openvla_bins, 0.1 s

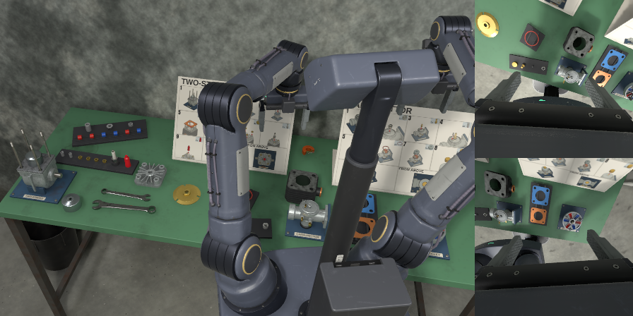R 489 -131 1198, -2 73 68, 99 -5 9, 110. L 129 -92 1286, -2 74 68, 99 -5 9, 110. Base. Camera 1137, 2 -73 -68

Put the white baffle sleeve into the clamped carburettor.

128 128 128 128 128 128 255 125 145 134 129 128 128 168 128 128 128
